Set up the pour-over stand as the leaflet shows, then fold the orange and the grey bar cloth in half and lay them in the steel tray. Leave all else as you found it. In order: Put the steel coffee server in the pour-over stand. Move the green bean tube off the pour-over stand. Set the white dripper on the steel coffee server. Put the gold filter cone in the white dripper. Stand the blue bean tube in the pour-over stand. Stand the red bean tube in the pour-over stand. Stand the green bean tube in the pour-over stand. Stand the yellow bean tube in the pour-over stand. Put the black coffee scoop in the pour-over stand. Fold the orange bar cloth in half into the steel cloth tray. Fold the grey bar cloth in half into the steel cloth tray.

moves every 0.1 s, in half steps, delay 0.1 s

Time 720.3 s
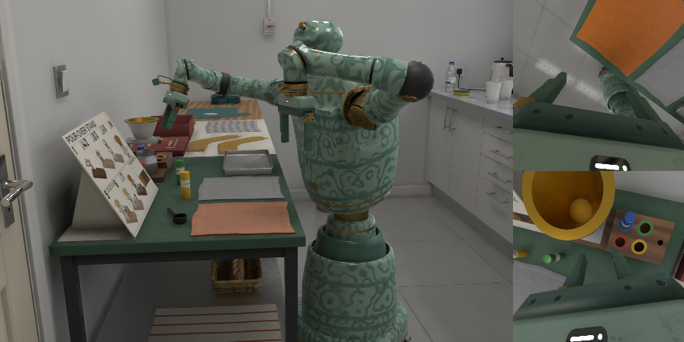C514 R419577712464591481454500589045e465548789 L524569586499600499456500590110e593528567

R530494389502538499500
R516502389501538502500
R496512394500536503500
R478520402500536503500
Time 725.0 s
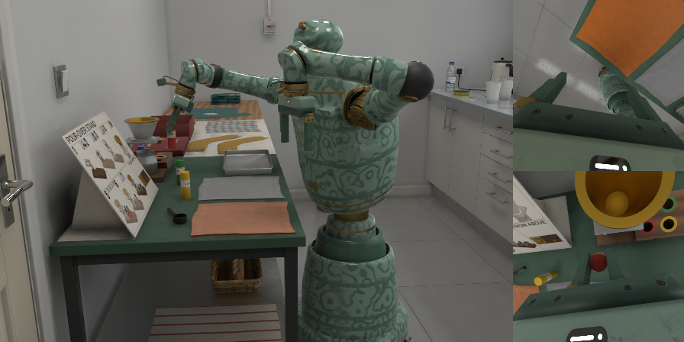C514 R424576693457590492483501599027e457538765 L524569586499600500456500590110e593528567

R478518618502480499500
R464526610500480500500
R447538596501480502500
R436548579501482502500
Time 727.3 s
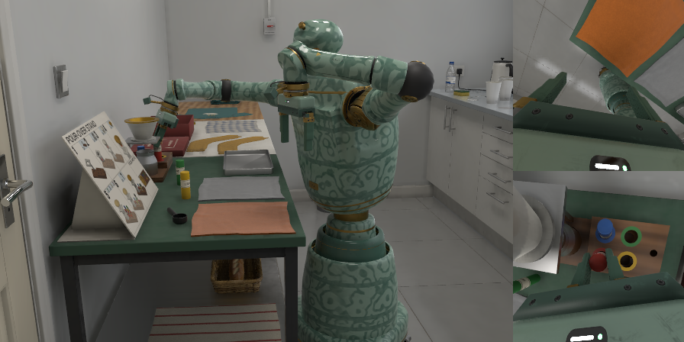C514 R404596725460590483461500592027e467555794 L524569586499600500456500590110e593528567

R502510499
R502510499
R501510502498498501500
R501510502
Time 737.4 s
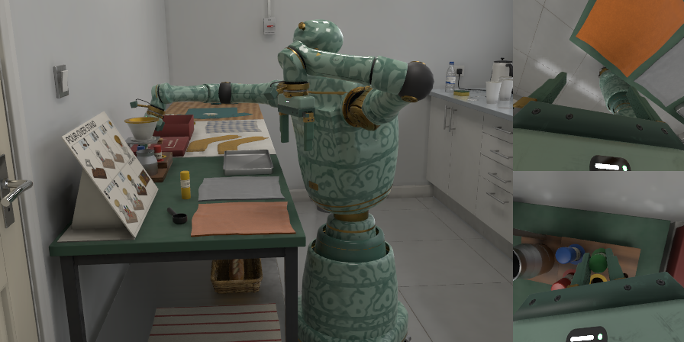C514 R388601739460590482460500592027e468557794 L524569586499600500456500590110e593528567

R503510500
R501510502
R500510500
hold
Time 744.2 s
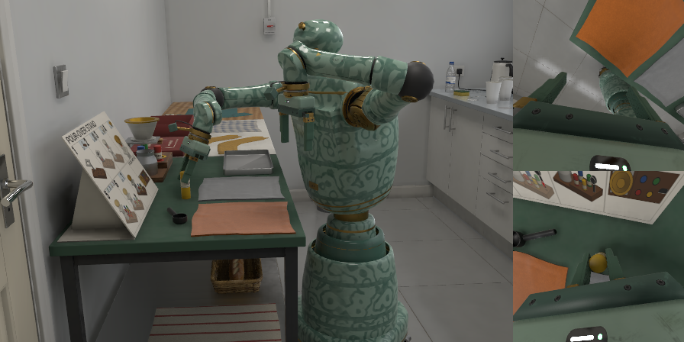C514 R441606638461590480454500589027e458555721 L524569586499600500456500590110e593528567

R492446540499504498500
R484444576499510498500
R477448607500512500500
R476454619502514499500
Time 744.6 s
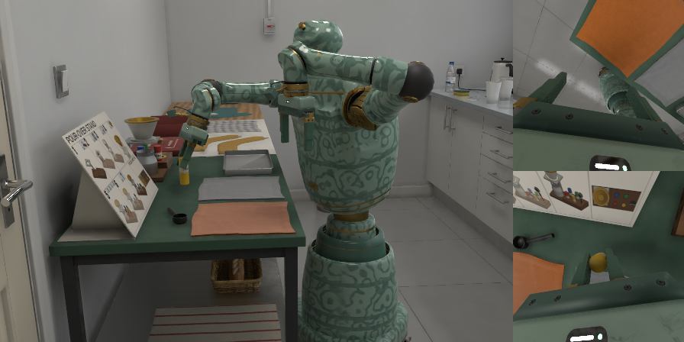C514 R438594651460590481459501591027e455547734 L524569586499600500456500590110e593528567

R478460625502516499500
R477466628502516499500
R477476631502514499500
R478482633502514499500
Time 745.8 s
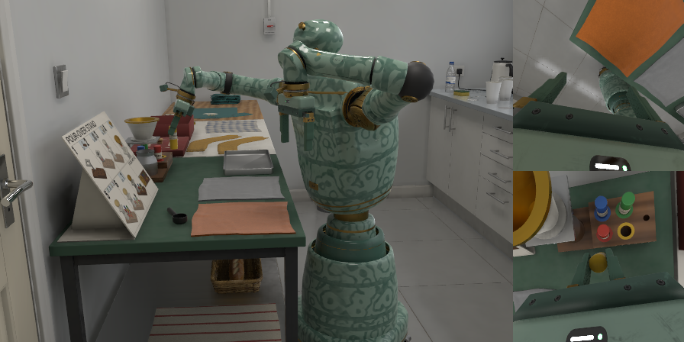C514 R417585727457590493487501599027e468547794 L524569586499600500456500590110e593528567

R438526575501510502500
R447532546501506502500
R464530522
R479524505
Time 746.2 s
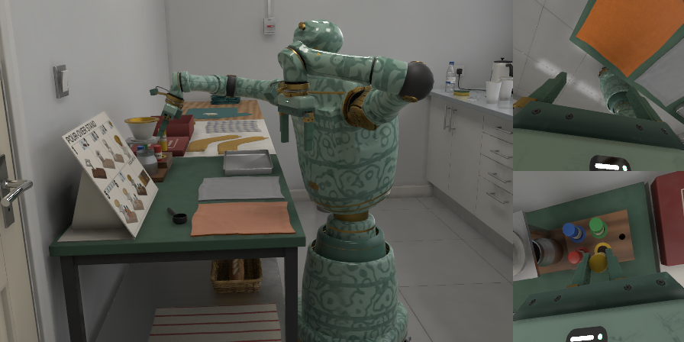C514 R405591741457590497493500600027e472551800 L524569586499600500456500590110e593528567

R492512499
hold
hold
hold
hold
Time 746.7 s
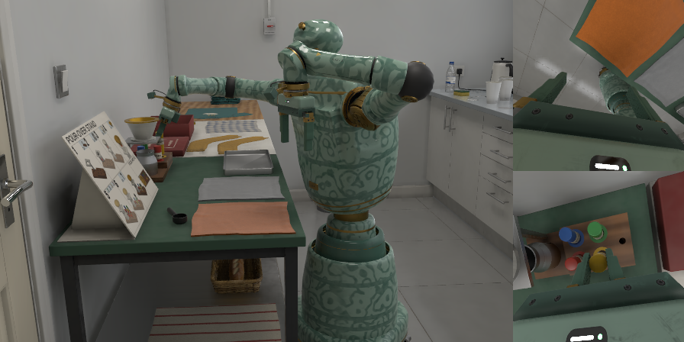C514 R403593740456590497493500600027e472552799 L524569586499600499456500590110e593528567

R501500502
R498502501
R496504501
R496506501
R498508501
R501510502
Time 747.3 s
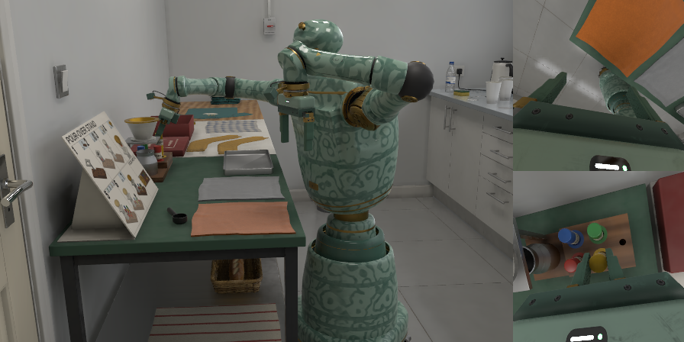C514 R403594741456590497493500600027e472552799 L524569586499600499456500590110e593528567

R501510502
R501510502
R501510502
R502510499
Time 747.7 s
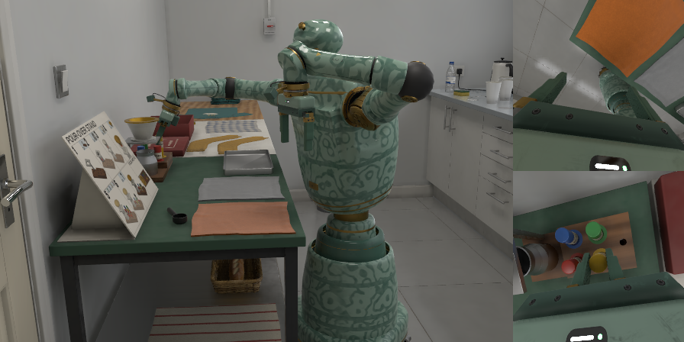C514 R402596741456590497493500600027e472553799 L524569586499600499456500590110e593528567

R502510499
R502512499
R501512502
R501510502
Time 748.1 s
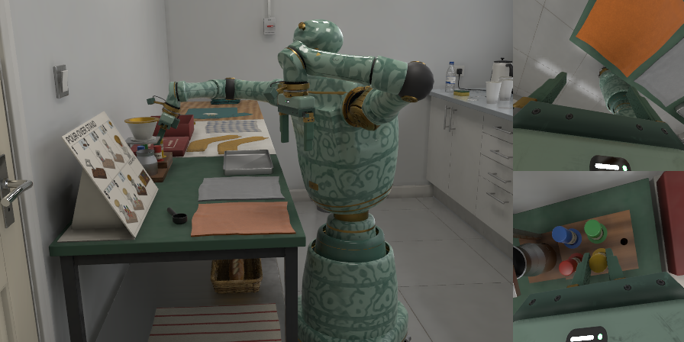C514 R403599741456590497493500600027e472554799 L524569586499600499456500590110e593528567

R501510502
R502510499
R502510499
R502510499
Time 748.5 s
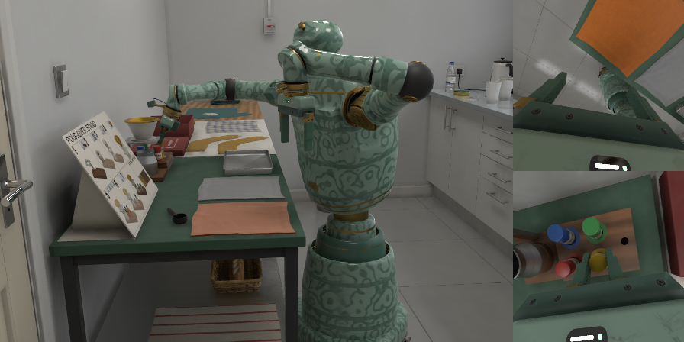C514 R402601741456590497493500600027e472554799 L524569586499600499456500590110e593528567

R501510502
R501510502
R501510502
hold
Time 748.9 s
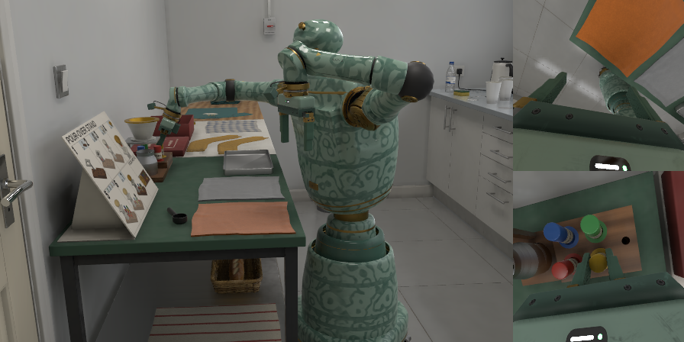C514 R403603741456590497493500600027e472555799 L524569586499600500456500590110e593528567

R500500500500500500500
hold
hold
hold
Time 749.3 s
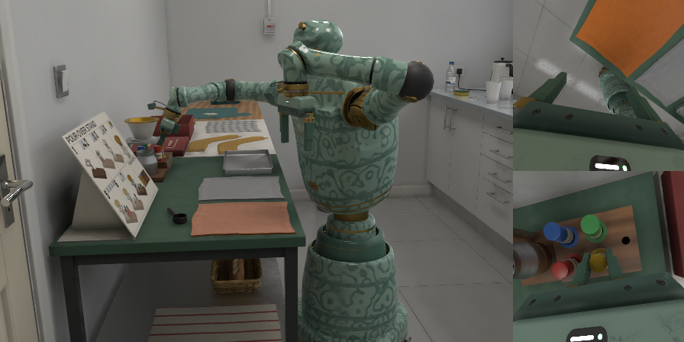C514 R403603741456590497493500600027e472555799 L524569586499600500456500590110e593528567

hold
hold
R500500500499500498513
hold
hold
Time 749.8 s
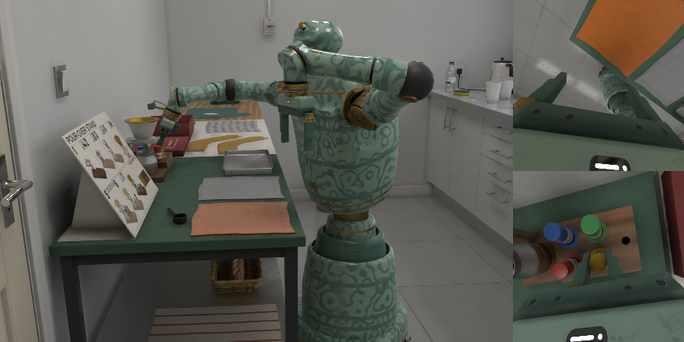C514 R403603741457590497493501600039e472555799 L524569586499600499456500590110e593528567

hold
hold
R506490501
R511480502
R520460500503500500500
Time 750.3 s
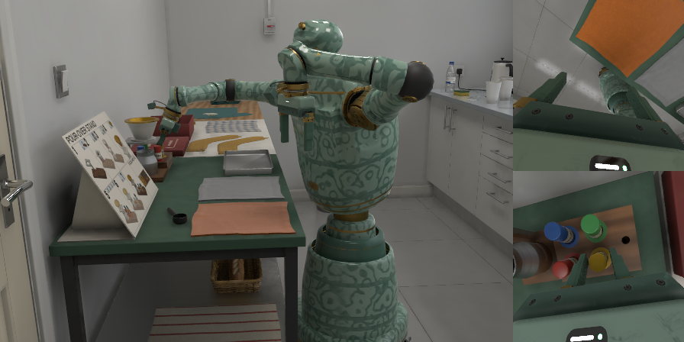C514 R403602741457590497493501600040e472555800 L524569586499600499456500590110e593528567

R528442497506496501494
R535434487514486499500
R538436474524474499500
R540442460535466497500
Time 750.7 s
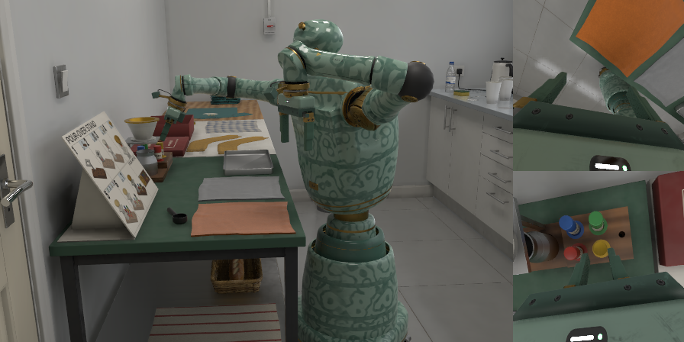C514 R409591739456590500487494599034e473552800 L524569586499600499456500590110e593528567

R543448451539460496500
R545454442542458494500
R542458439543458491500
R540460436542458489500
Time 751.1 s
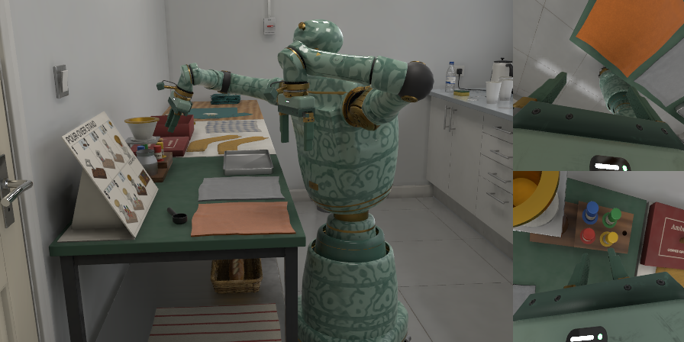C514 R418581729457589513460468586034e466546791 L524569586499600499456500590110e593528567

R541458435541458488500
R541458438541460488500
R538456440539460486500e492428414
R529462451532468486500e504428430
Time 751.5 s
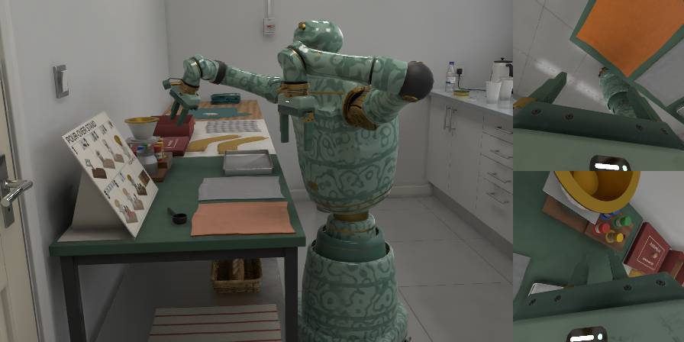C514 R426572715458587527434451557034e460535774 L524569586499600499456500590110e593528567

R522472466523478491500e508446450
R513486483511488495500e505472474
R504494495503496498500
hold
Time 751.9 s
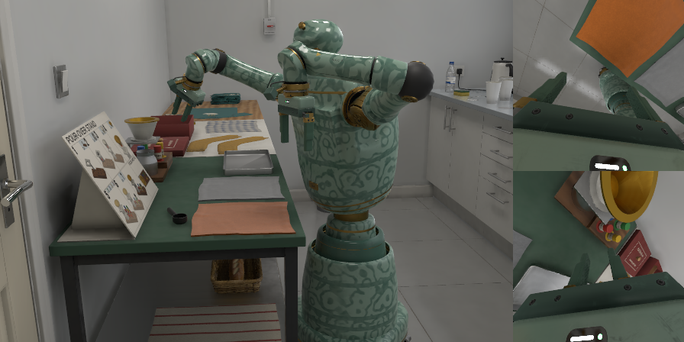C514 R430567709459585533424448540034e461524763 L524569586499600499456500590110e593528567

R501500502
hold
B501504500
B504512500
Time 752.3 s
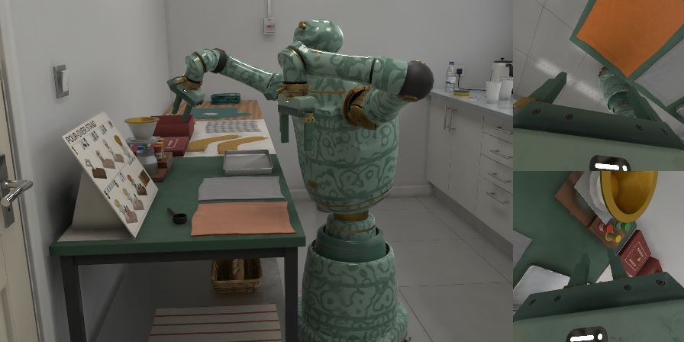C514 R430567709459585533424448540034e461523763 L524569586499600499456500590110e593528567

B507522500
B510533499
B513542499
B516550499
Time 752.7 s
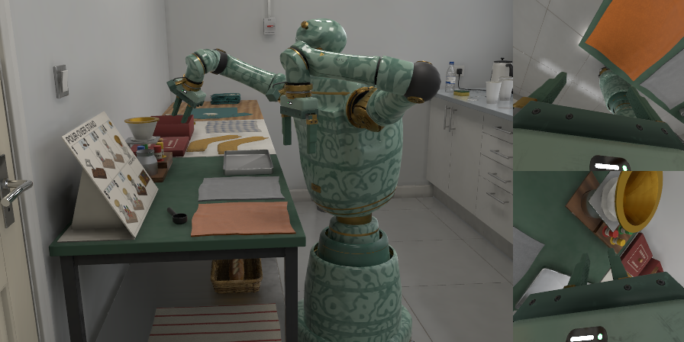C514 R432567699460585533424448540034e463523754 L525569575499600499457500590110e594528558

B518556499
B520562499
B521565499
B521567499
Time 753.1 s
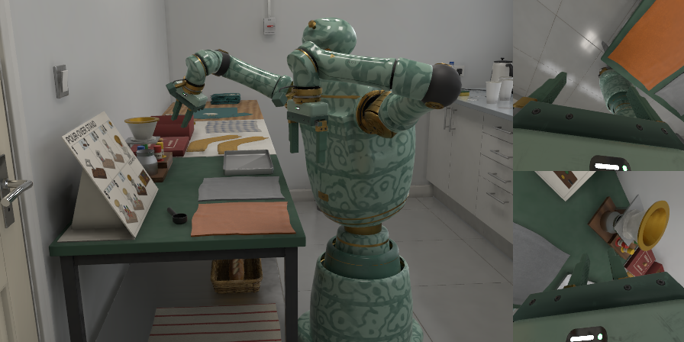C514 R435567674460585533425448541034e466523731 L529569550499600499457500590110e597528534

B521566499
B521564499
B519561500
B517556500
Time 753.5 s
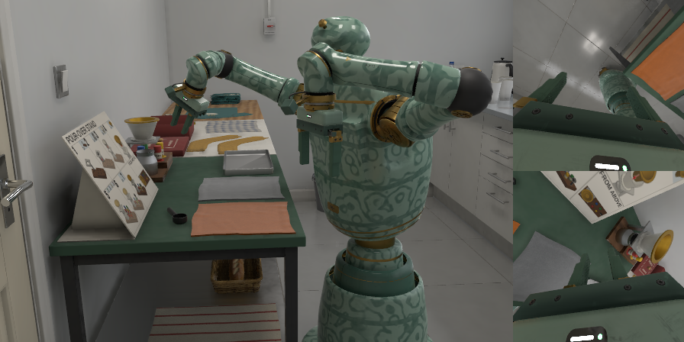C514 R439567646460585534425448541034e470523703 L532569521499600500457500590110e601528505

B515548499
B513540499
B510530500
B507520500
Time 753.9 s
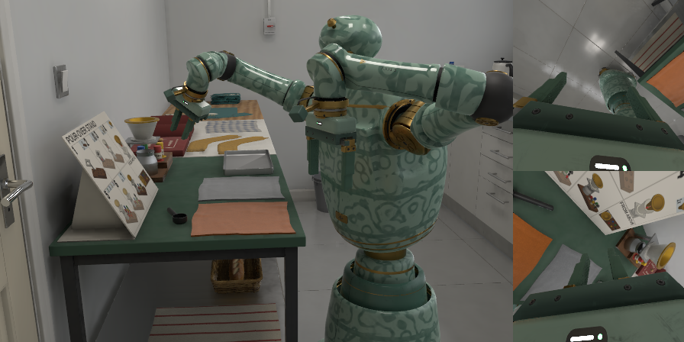C514 R442567626460585534425448541034e473523681 L535569502499600500457500590110e604528484

B503510500
hold
hold
hold
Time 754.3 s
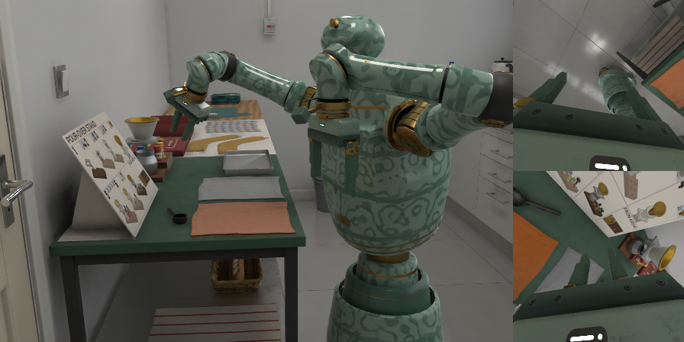C514 R443567622460585534425448541034e474523676 L535569498499600500457500590110e604528478

hold
hold
hold
R502510486508492497500
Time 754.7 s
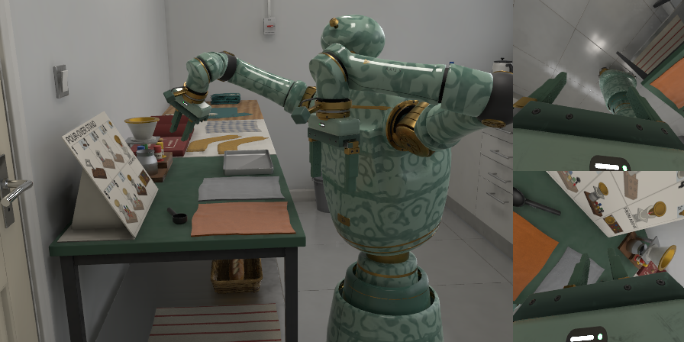C514 R442567622460585534425448541034e474523676 L535569498499600500457500590110e604528478

R505526466516484491500e492500452
R508542440528472484500e489502414
R512554422536464478500e490510388
R515558412541460475500e496518374
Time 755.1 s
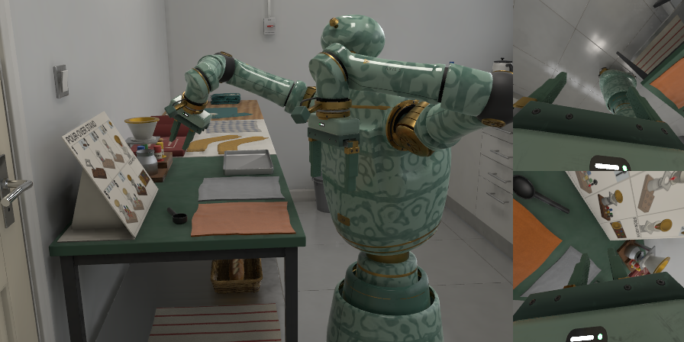C514 R444575611462582542414451517034e472524660 L535569498499600499457500590110e604528479

R515558409540460473500e507524368
R516556407540460470500e519532367
R515558409538460467500e526548369
R513564416538462467500e535560375
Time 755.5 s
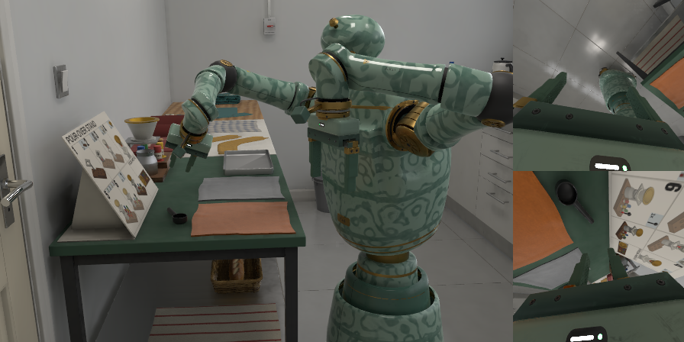C514 R446586594465576554407468484034e474528639 L535569498499600499457500590110e604528479

R508572430535464467500
R501572457529470471500
R493568488520478480500
R488552511510488490500
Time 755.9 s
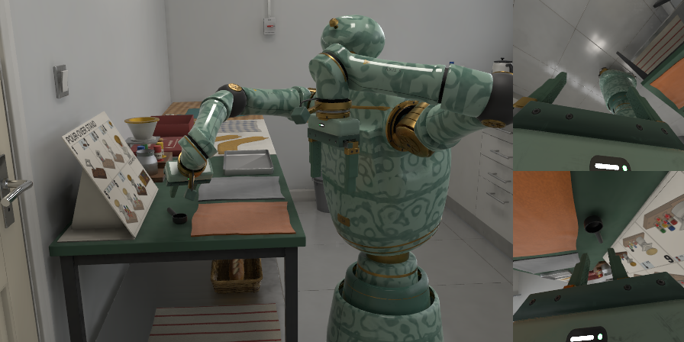C514 R448600582468569564409496459034e481543617 L535569498499600500457500590110e604528479

R488534521
R492516516
hold
R501500502
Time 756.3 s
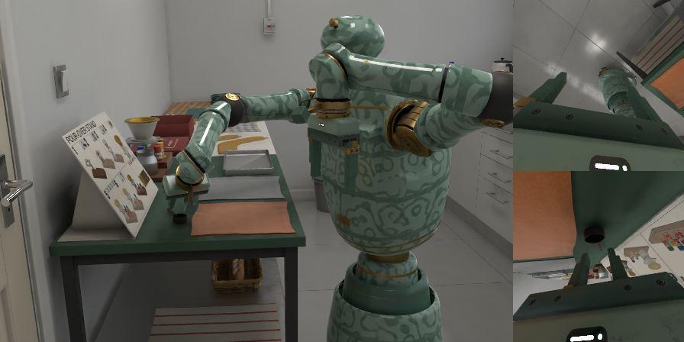C514 R445607585468569565410500456034e480550617 L535569498499600499457500590110e604528478

hold
hold
R497508512
R492518526503502500500
R488528534
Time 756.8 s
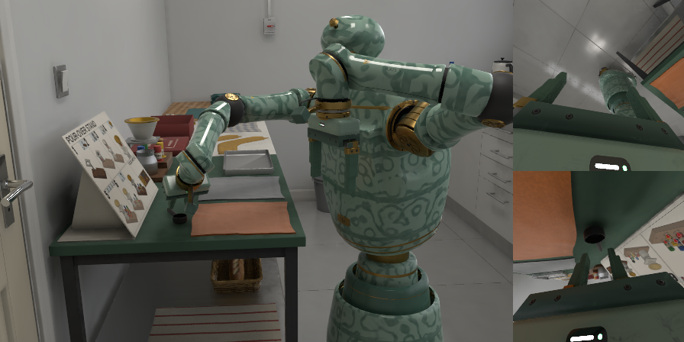C514 R445607586467569565410500456034e479550618 L535569498499600500457500590110e604528478

R484532536
R486534535
R488530531
R492522523
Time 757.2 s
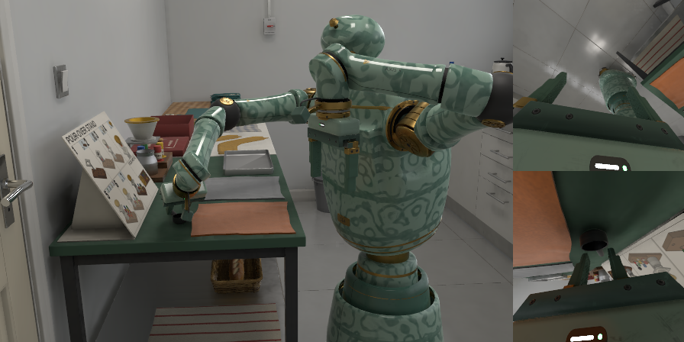C514 R442615594468568566410500456034e475555625 L535569498499600500457500590110e604528478

R493512515
R498504507
hold
hold
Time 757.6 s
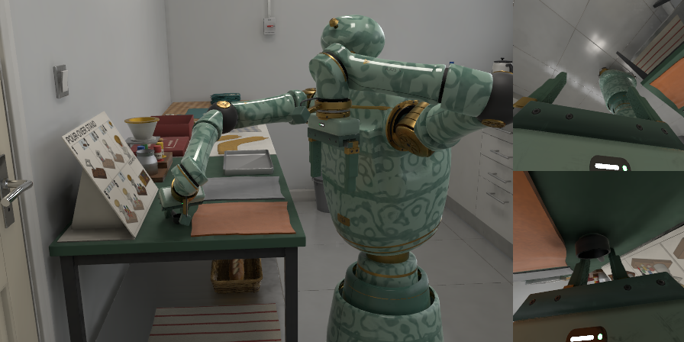C514 R440617596468568566410500456034e474556627 L535569498499600500457500590110e604528478

R501500502500500500466
hold
hold
hold
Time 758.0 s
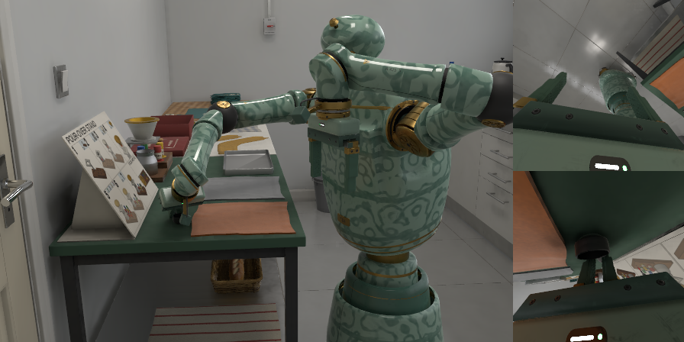C514 R440618596468568566410500456012e474556627 L535569498499600500457500590110e604528478

R500498500
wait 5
R502498499
hold
hold
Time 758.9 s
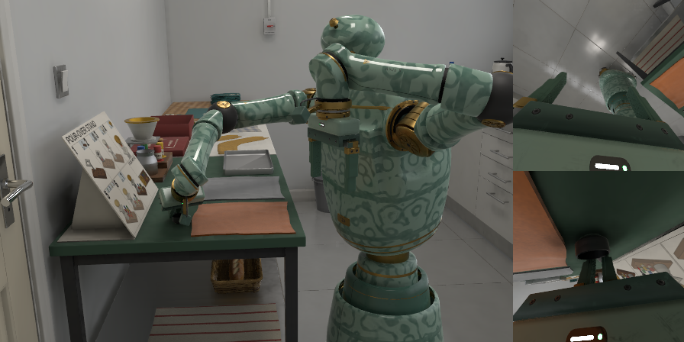C514 R440617596468568566410500456012e474556627 L535569498499600500457500590110e604528478

hold
R501482502
R499462506497502502500
R488436521488508514500
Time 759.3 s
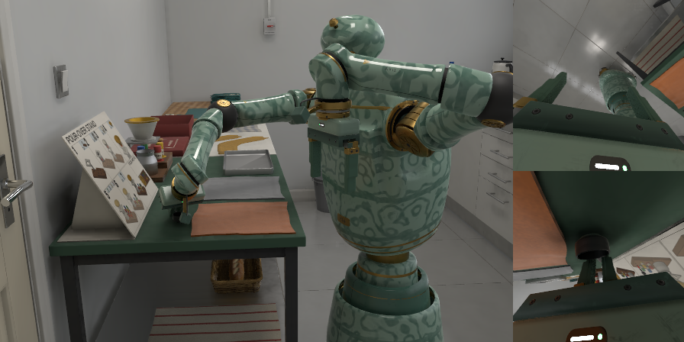C514 R440615596468568566410500456012e474555627 L535569498499600500457500590110e604528478

R476422542478516524500
R465416563469522532500e475432598
R460420577464526536500
R457424584460528537500
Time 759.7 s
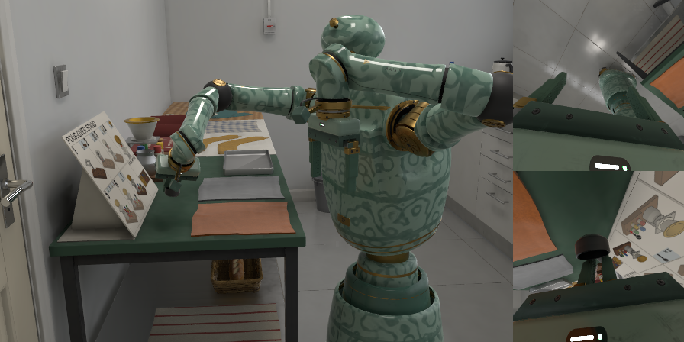C514 R435600606462572557408476469012e470542640 L535569498499600500457500590110e604528478

R457428586459528535500
R455432590458528534500
R456434592456528532500
R457432591457530529500
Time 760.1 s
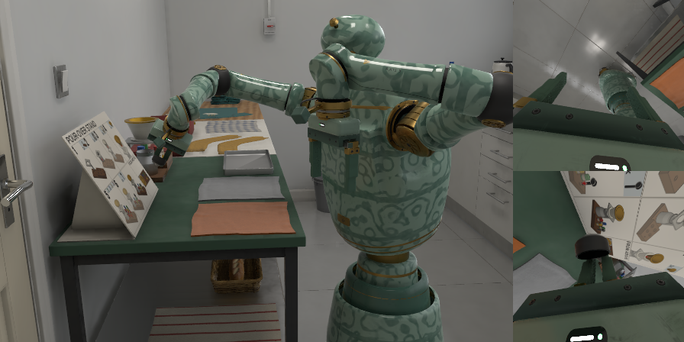C514 R424583626452578540416446504012e470533674 L535569498499600500457500590110e604528478

R458432585457528526500
R467444566465522520500
R479460545476516515500
R489480523489508508500
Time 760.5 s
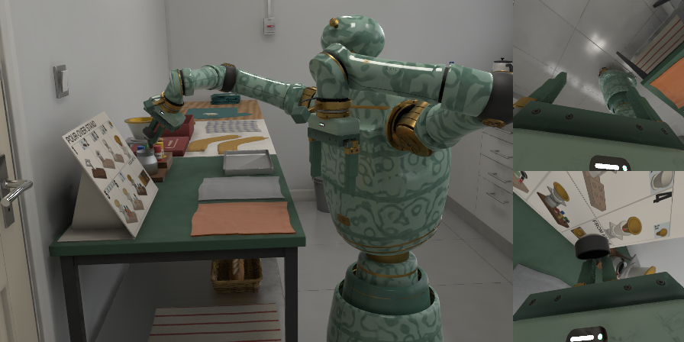C514 R418573640446579529427439530012e475533690 L535569498499600500457500590110e604528478

R498492507497502502500
hold
hold
hold
B497495496
